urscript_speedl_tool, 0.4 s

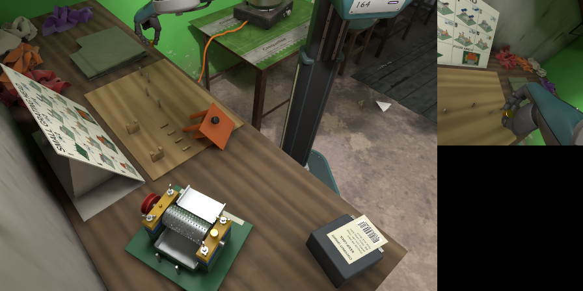R -242 563 935, -1 100 0, -100 -1 8, 12, tips 16 31 124, 24 56 125, 6 60 125, -10 43 56, -22 41 51. Base. Camera 1556, -1 77 64, 100 2 0

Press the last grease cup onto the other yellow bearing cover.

speedl(in_tool([0.276, -0.063, -0.050, 0.01, -0.01, -0.28]), a=5)
rq_move(255)
set_thumb([0.000, 0.000, 0.000])
set_index([0.000, 0.000, 0.000])
set_middle([0.000, 0.000, 0.000])
set_ring([0.000, 0.000, 0.000])
set_little([0.000, 0.000, 0.000])
set_base([0.000, 0.000, 0.000])
